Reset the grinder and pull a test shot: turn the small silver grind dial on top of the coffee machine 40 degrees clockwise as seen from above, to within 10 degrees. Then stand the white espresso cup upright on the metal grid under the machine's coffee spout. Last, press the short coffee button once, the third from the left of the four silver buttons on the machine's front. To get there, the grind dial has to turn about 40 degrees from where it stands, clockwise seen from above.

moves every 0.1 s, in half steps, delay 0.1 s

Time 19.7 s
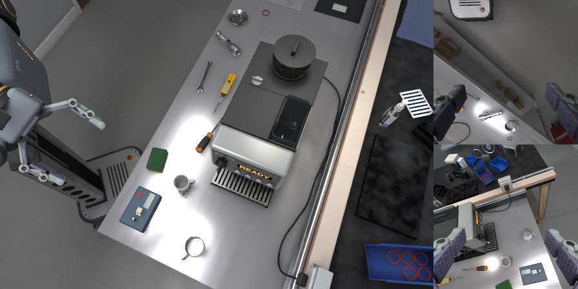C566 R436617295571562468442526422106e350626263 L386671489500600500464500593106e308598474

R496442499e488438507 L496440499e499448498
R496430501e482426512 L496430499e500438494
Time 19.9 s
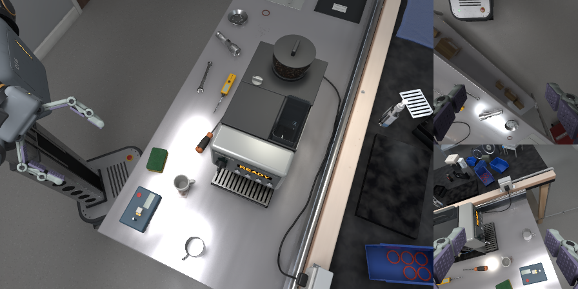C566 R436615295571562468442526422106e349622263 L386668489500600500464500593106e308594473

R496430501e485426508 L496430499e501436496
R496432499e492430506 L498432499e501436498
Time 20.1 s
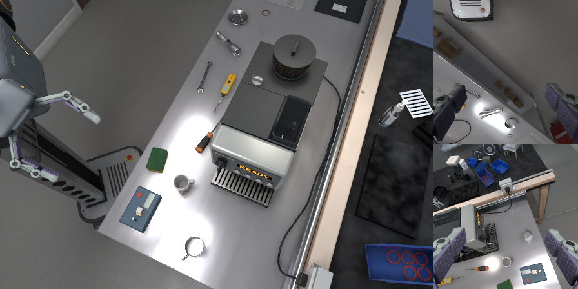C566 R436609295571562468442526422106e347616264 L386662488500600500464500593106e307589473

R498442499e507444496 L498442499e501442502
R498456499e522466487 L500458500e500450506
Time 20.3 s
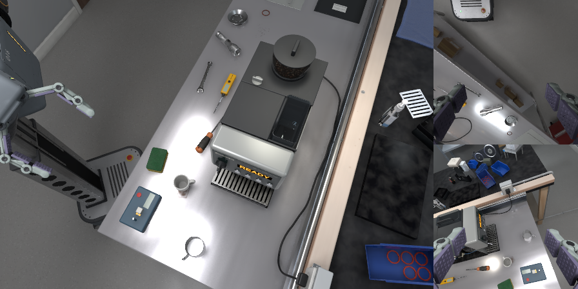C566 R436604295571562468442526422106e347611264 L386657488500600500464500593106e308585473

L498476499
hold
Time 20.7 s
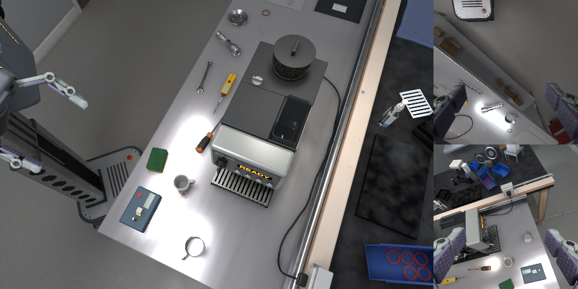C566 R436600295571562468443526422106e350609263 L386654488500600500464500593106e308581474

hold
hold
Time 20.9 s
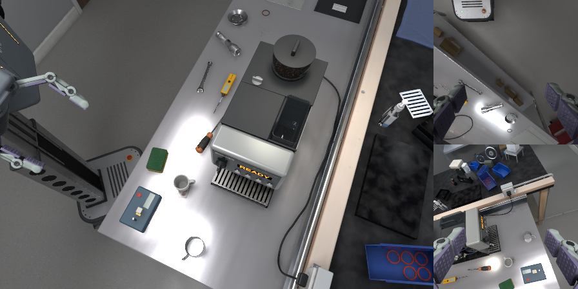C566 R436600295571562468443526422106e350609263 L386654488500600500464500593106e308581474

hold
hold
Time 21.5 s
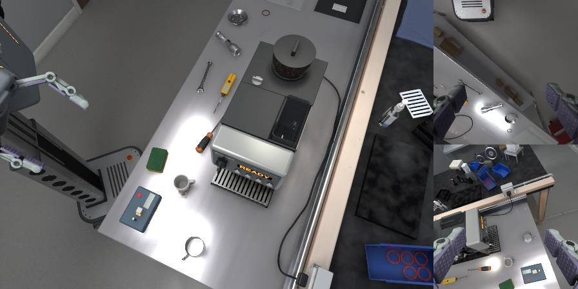C566 R437600295572562468443526422106e351609262 L386653489500600500464500593106e308581474

R541484493501488490500
R554482492501488488500
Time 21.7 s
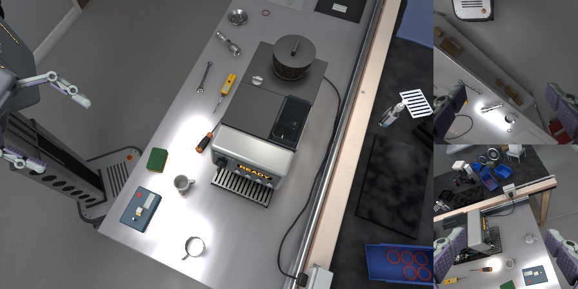C566 R439599295574561470445528421106e354611261 L386653489500600500464500593106e308581474

R564482493502486486500
R575482491502484484500
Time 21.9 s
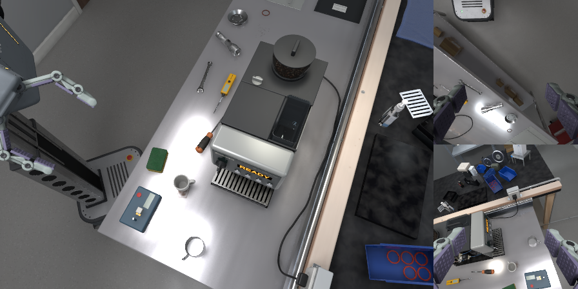C566 R443598294576559473449529419106e359614260 L386653489500600500464500593106e308581474

R583484492502484484500
R592488490503484482500
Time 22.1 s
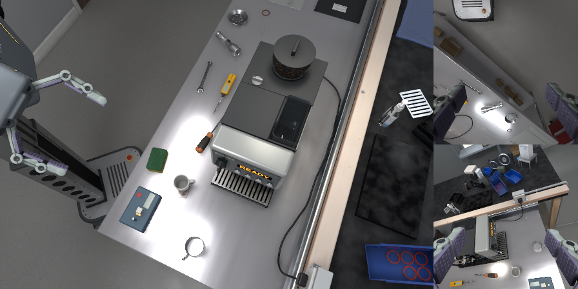C566 R449597294580556477453532417106e365618259 L386653489500600500464500593106e307581474

R602494492503484482500
R612500493505486481500
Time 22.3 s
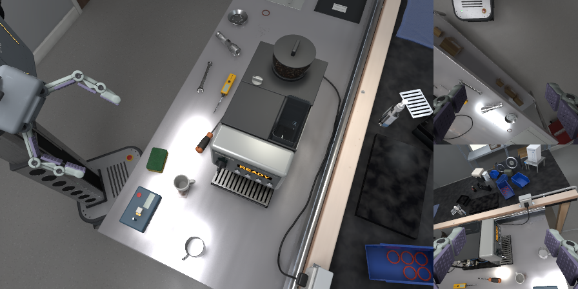C566 R456596293583553481458534416106e373623258 L386653488500600500464500593106e307581474

R621510498505488483500e620586522
R628522502504490485500e621590535
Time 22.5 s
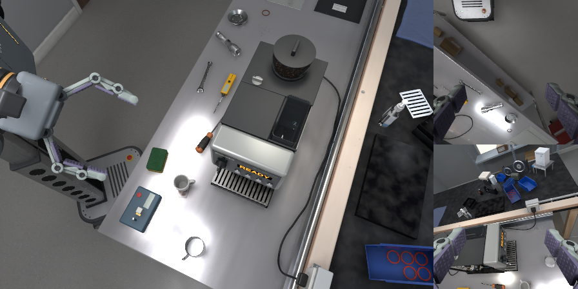C566 R465596292586549485464537415106e383629260 L386653488500600500464500593106e307581474

R632534509504490486500e621596550
R634548518503492488500e623602565
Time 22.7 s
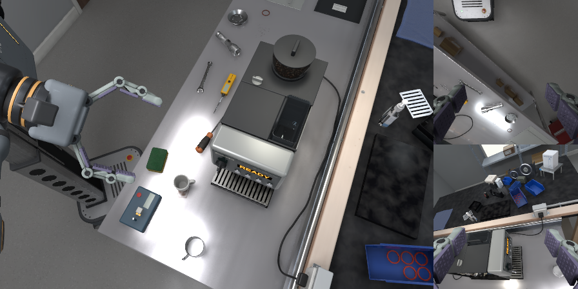C566 R475598292588546488467540414106e391636263 L386653488500600500464500593106e307581474

R635564529504494493500
R636580541501494496500
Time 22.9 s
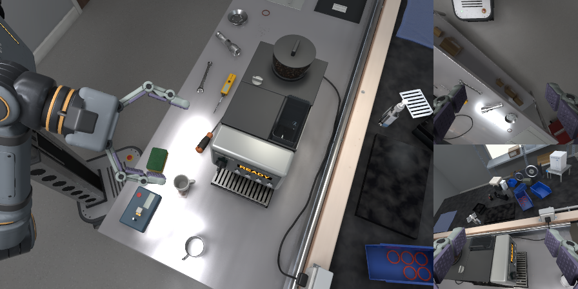C566 R485602293589544491471542414106e401644268 L386653488500600500464500593106e307581474

R632594555500496500500
R628608572497496503500
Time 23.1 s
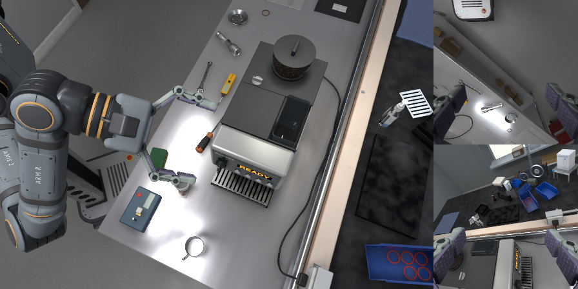C566 R496608296590544493472542414106e409652275 L386653488500600500464500593106e307581474

R616618590494496507500
R605626608491494510500
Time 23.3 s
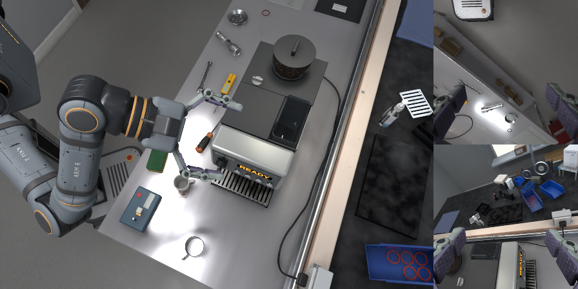C566 R506616301589545494473542413106e416659285 L386653488500600500464500593106e307581474

R593632623488494513500
R577632637486492515500
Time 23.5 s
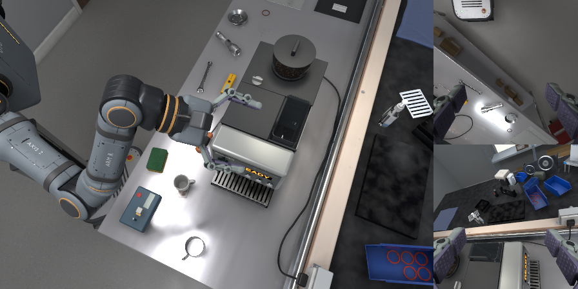C566 R514625308588547494473539412106e421666296 L386653488500600500464500593106e307581474

R560632651485490517500
R543626661483488518500
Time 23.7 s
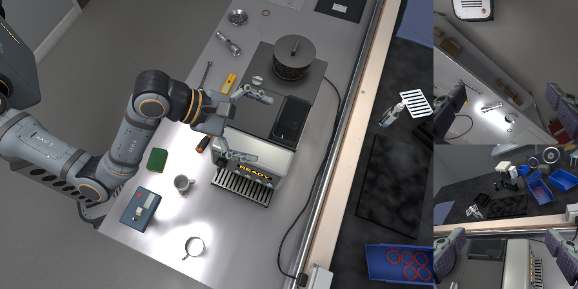C566 R521636318586550494473535410106e424671308 L386653488500600500464500593106e307581474

R528620665481486518500
R514608668479484517500
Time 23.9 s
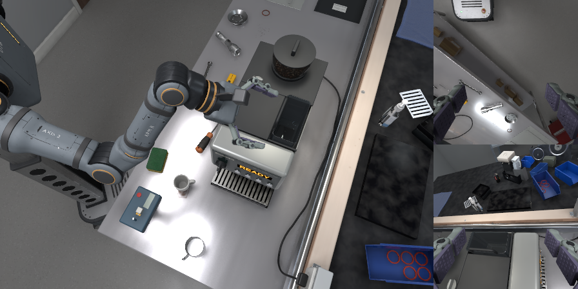C566 R524645330584554494475530408106e424675320 L386653488500600500464500593106e307581474

R500598666477482516500
R489586663477482515500
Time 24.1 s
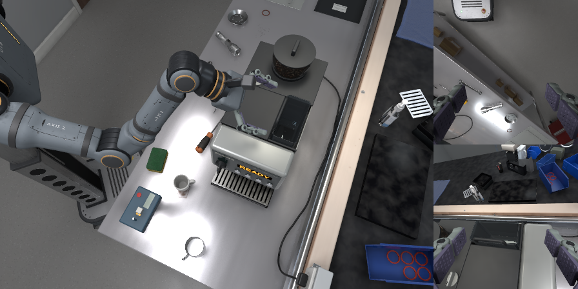C566 R526654343581558495477523405106e423678331 L386653489500600500464500593106e307581474

R479574654477482515500
R472562642480482511500
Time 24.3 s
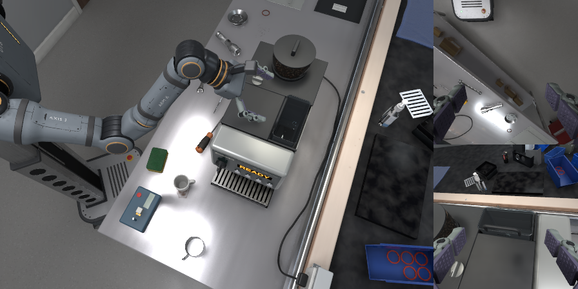C566 R525661355579561495481516403106e421680341 L386653489500600500464500593106e307581474

R469550628483482510500
R467542613483484508500
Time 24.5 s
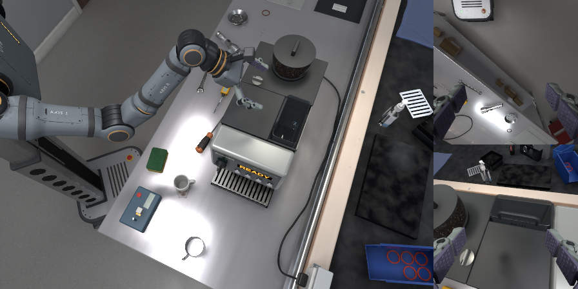C566 R524666366577563495485510402106e419681349 L386653489500600500464500593106e307581474

R469532597485486508500
R472524579488488507500
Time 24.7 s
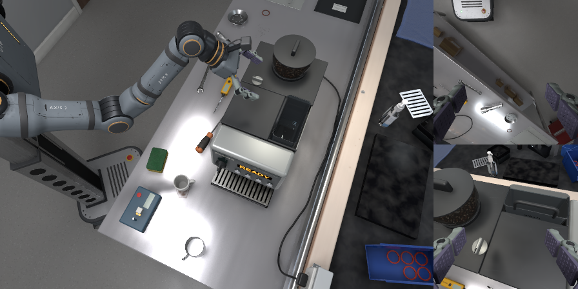C566 R521669375576564495489506401106e417681355 L386653489500600500464500593106e307581474

R477516560491490504500
R483510541495492503500
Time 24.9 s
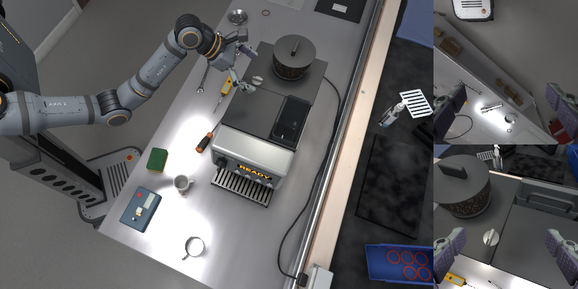C566 R519671382575566495492502400106e415680359 L386653489500600500464500593106e307581474

R488506522
hold
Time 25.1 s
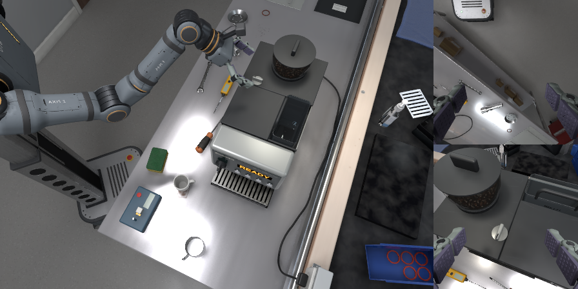C566 R518672385575566495494500400106e414680361 L386654489500600500464500593106e307581474

hold
hold
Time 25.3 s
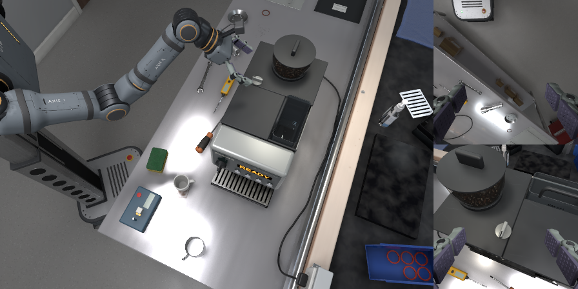C566 R518672386575566496494500400106e414681361 L386654489500600500464500593106e307581474

R499498498
hold
R499498498500500500471
R501504498500498500500
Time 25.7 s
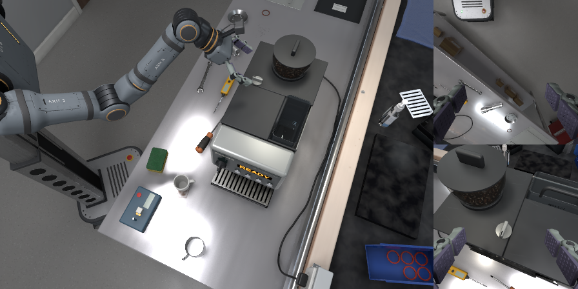C566 R518672386575566496494500400106e414680361 L386653489500600500464500593106e307581474

R503512497500494500460
R511526497500488500460
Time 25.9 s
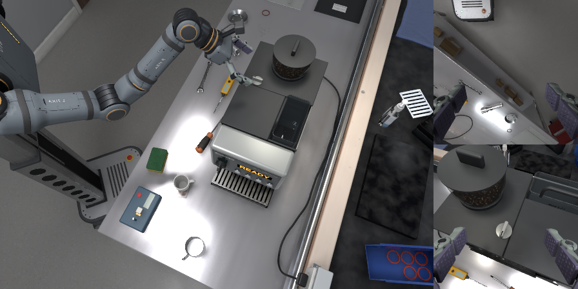C566 R518673386575567497495500400096e414681361 L386654489500600500464500593106e307581474

R519540497500484500460
R525548499500480500466
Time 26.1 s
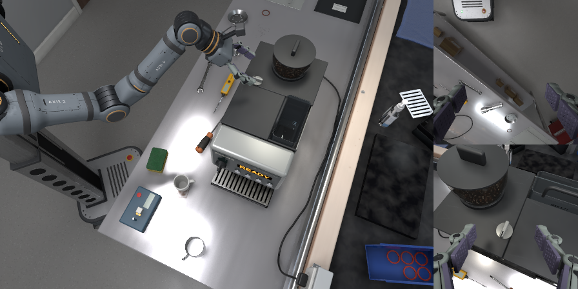C566 R519675386575567499499500400069e414682359 L386653489500600500464500593106e307581474

R526550497501480498500
R521544498501484498500
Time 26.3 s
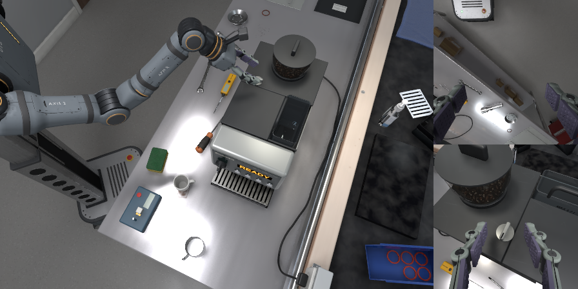C566 R522679386575567503504500400050e414683357 L386653489500600500464500593106e307581474

R516534496
R509522498
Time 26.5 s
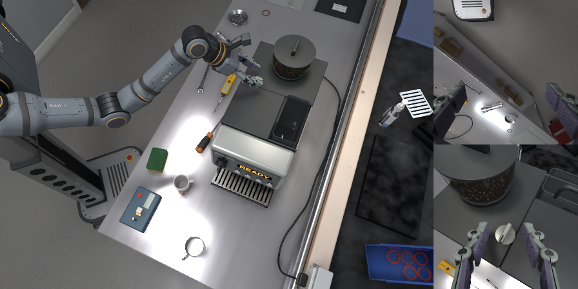C566 R523683386575566506508500400050e414684355 L386653489500600500464500593106e307581474

R504514499500498500500
hold
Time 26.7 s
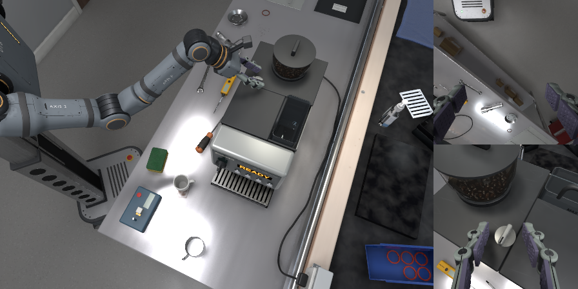C566 R524684386575566506509500400050e414684355 L386653489500600500464500593106e307581474

R499502498
hold
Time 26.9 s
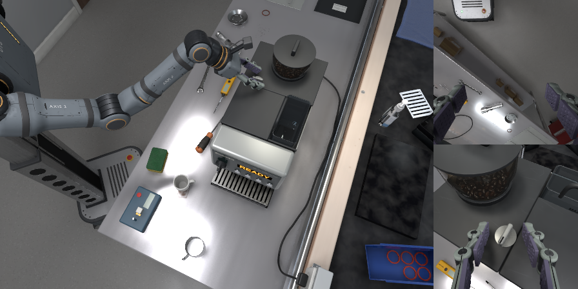C566 R524685386575566506509500400050e414684355 L386653489500600500464500593106e307581474

R497498495500500500473
hold
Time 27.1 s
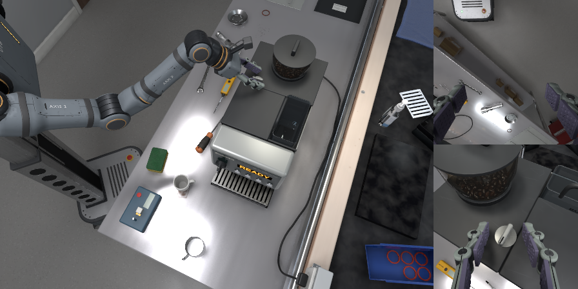C566 R524685386575566506509500400049e414684355 L386653489500600500464500593106e307581474

hold
R499498498
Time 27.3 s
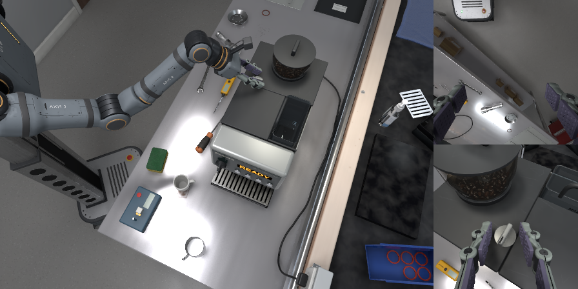C566 R524685386575566507509500400033e414684355 L386653489500600500464500593106e307581474

hold
hold
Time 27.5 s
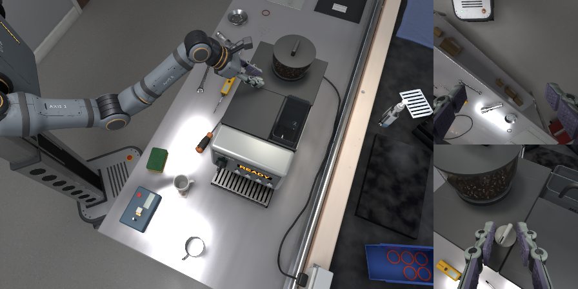C566 R524685386575566506509500400033e414684355 L386653489500600500464500593106e307581474

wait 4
R497496495
R498496493
hold
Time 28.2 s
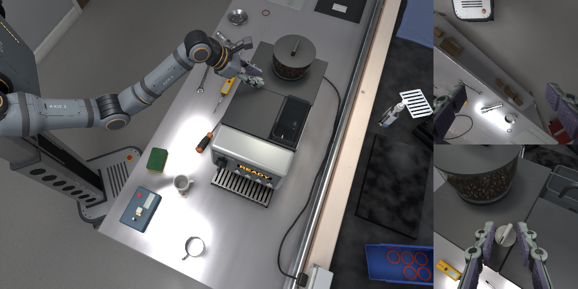C566 R524685386575566506509500400033e414684355 L386654489500600500464500593106e307581474

hold
hold
